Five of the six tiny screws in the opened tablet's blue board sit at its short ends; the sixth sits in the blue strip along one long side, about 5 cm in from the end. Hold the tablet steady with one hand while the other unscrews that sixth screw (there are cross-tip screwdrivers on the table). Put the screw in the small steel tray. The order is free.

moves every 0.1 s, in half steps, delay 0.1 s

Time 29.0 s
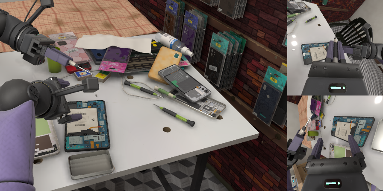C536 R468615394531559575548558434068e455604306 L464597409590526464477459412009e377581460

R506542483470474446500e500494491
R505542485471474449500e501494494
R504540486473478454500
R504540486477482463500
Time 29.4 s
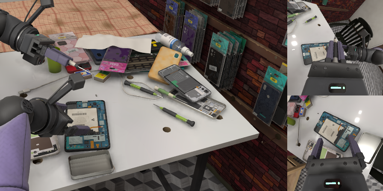C536 R470625391541561568576518438068e454604304 L464597409590526464477459412009e377581460

R502538492487488476500
R500534496494496489500
R499526497
R498516499500500500500
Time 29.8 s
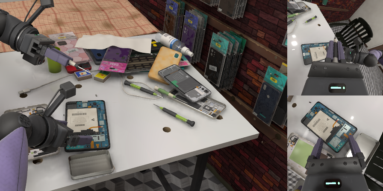C536 R470633390546560566582500443068e453606303 L464597409590526464477459412009e377581460

R498506499
hold
hold
L515478487497510488500
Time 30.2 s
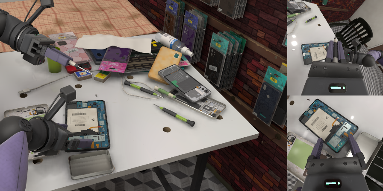C536 R470634390546560566582500443068e452607302 L464597409590526464477459412009e377581460

L531456475495520478500
L537452468496524476500
L530454468498526477500
L524458467499526478500
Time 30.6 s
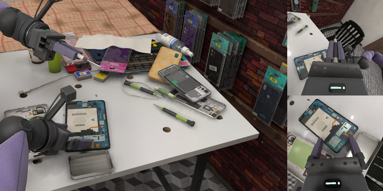C536 R470634390546560566582500443068e452607303 L471589404586512451458461418009e383581459

L520462467500526480500
L517470468503526484500
L517478473506522487500
L523488480510516493500
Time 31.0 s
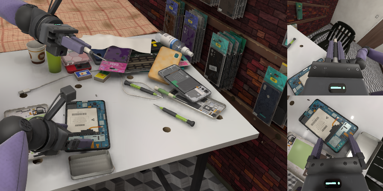C536 R470634390546560566582500443068e452607302 L476582397576502435438470428009e391580457

L528498487512512497500
L535506496517504501500
L540514503520496505500
L545518512522488506500
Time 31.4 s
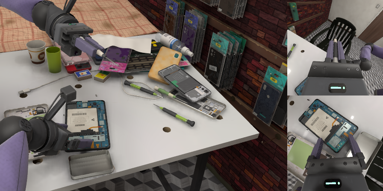C536 R470634390546560566582500443068e452607302 L484583395571508430433478429009e399574454

L548522520524484509500
L549532527531480514500
L547542537536478517500
L538552546543476522500
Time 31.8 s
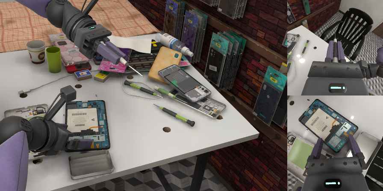C536 R470634390546560566582500443068e452607302 L495589400577528443443489418009e406564447

L529556551547478526500
L514546546544484525500
L501538536537490524500e530470441
L495536531534494527500e526492459
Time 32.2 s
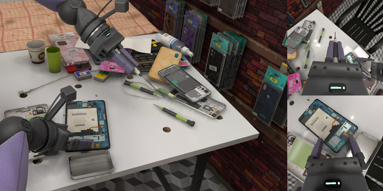C536 R470634389546560566582500443068e452607302 L501600410575556466454508411009e412551434

L485542528533498533500e526508472
L473548529533500542500e526516477
L463544527529500547500e526518477
L454538523523498550500e525522479
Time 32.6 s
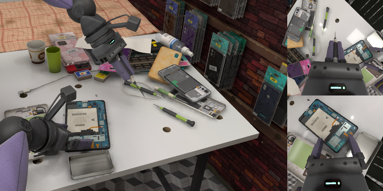C536 R470634389546560566582500443068e452607302 L497610416557581484451517414009e417550427

L446530517518494552500e525528485
L440522510513488552500e522532490
L445514505509478548500e523534489
L453508498503470541500e524536487
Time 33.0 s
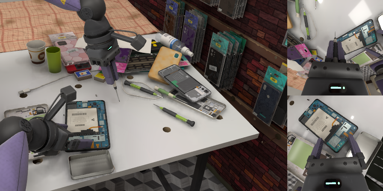C536 R470634389546560566582500443068e452607302 L487616420522597498452509413009e420554424

L464502488498468532500e522536486
L478500481496470522500e521536483
L489506486497502512500e515538496
L492514494498540504500e508536510
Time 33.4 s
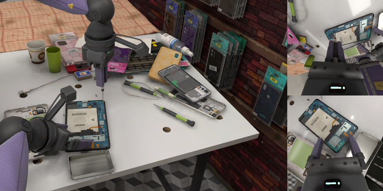C536 R470634389546560566582500443068e452607302 L481616417501600501470501405009e424559421

L494514499500550500500e506532511
L495510502500542500500
L496504500500528500500
L494502499500514500500
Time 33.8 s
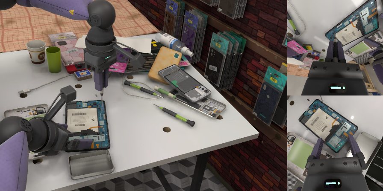C536 R470634389546560566582500443068e452607302 L481619418500600500441500419009e425564424

L494500499500506500500
hold
hold
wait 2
L493498501
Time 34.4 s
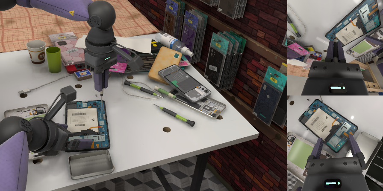C536 R470634389546560566582500443068e452607302 L481620417500600500438500422009e425564424

L491498500
hold
hold
hold
R497508501
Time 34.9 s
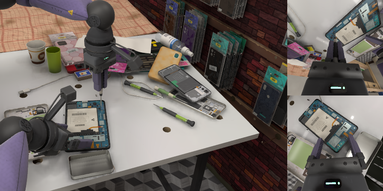C536 R470634389546560566582500443068e452607302 L480620418500600500438500422009e424564425

R498518504
R498522504
R497520501
R496524498
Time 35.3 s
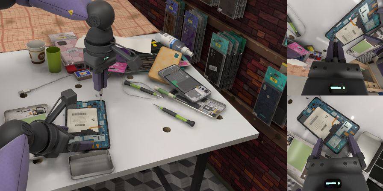C536 R470636390546559567582501443068e451609303 L480619417500600500438500422009e424564425

R500520500
R503518499
R501516498
hold
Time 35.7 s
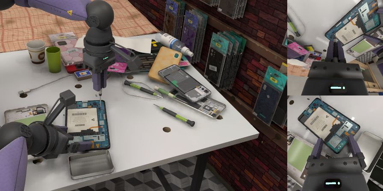C536 R470636390546558567582501443068e451609302 L480620418500600500438500422009e425565424

R498514499
hold
hold
L497498501500514500500
R498512499 L497498501500530500500
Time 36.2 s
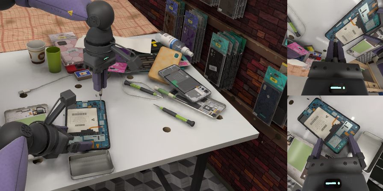C536 R470636390546558567582501443068e451609302 L480620417500600500438500422009e425565424

L496500500500550500500
R498510499 L496500500500568500500
L497500501498580499500
L497500501498584499500
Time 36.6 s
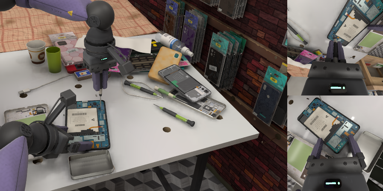C536 R470636390546559567582501443068e451609303 L480620418500600501414500449009e425565425

R498512499 L495502502500586500500
L495502502502586501500
L497500501500584500500
L497500501500576500500
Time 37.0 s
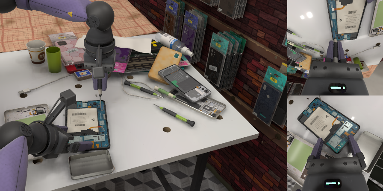C536 R470636390546559567582501443068e451609303 L480620418500600500401500512009e425567426

L497500501500558500500
L496500500500538500500
L496500500500518500500
L496500500500506500500
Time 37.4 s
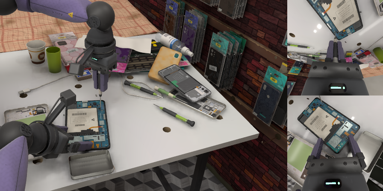C536 R470636390546559567582501443068e451609303 L480620418500600500416500554009e425568426

hold
hold
hold
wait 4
L498498499
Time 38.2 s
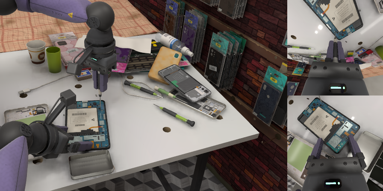C536 R470636390546559567582501443068e451609303 L480621418500600500418500557009e425568426

hold
L497500501
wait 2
L498502499
L500504500
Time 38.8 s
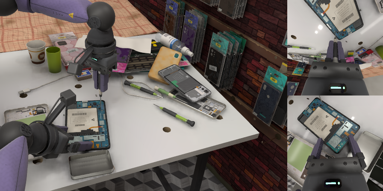C536 R470636390546559567582501443068e451609303 L481621418500600500418500557009e425568426

L500504500
L497504501
hold
hold
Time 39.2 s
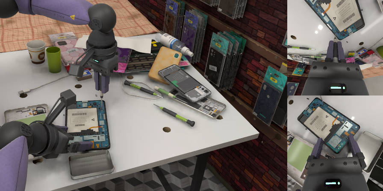C536 R470636390546559567582501443068e451609303 L481622418500600500418500557009e425569425

hold
L498500499
L498502499
hold
L496502500
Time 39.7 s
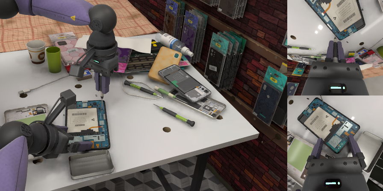C536 R470636390546559567582501443068e451609303 L481622418500600500417500556009e426570425

hold
hold
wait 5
L497500503
hold
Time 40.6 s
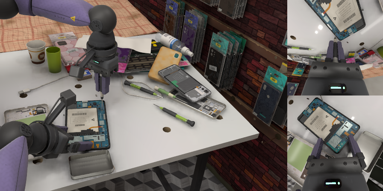C536 R470636390546559567582501443068e451609303 L481622418500600500418500557009e426570425

L496500500
L495500497
L496500498
L499500502
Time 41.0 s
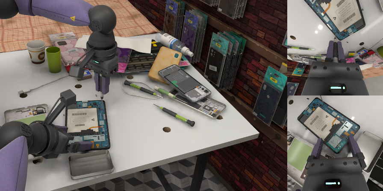C536 R470636390546559567582501443068e451609303 L481622418500600500418500557009e425570425

L497500501
L493500501
L494500499
L499500497
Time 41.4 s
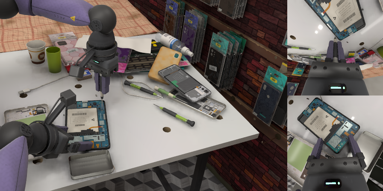C536 R470636390546559567582501443068e451609303 L481622418500600500418500557009e425570425

L499500497
L496500500
hold
hold
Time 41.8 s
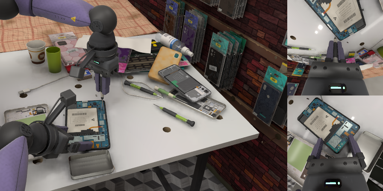C536 R470636390546559567582501443068e451609303 L482623418500600500418500557009e426570425

L495498502
L494498504
L496498500
L497500497
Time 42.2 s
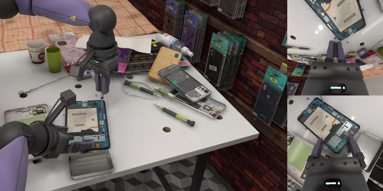C536 R470636390546559567582501443068e451609303 L481622418500600500418500557009e425570425

L497500501
L496500505
L493498501
L493498497
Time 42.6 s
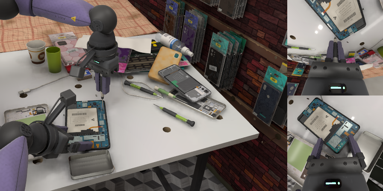C536 R470636390546559567582501443068e451609303 L482623419500600500417500556009e426570425

L496500498
L500500500
L497498501
hold
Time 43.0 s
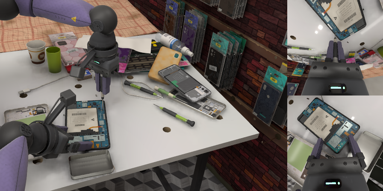C536 R470636390546559567582501443068e451609303 L482623418500600500418500557009e426570424

hold
L494500499
hold
hold
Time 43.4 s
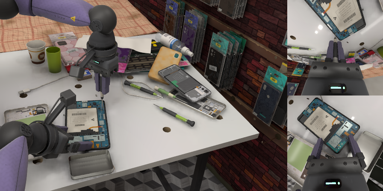C536 R470636390546559567582501443068e451609303 L481622418500600500418500557009e426570425

L496500500500456500500
L496502500500410500500
L496500500500396500500e504494491
L496500500500396500500
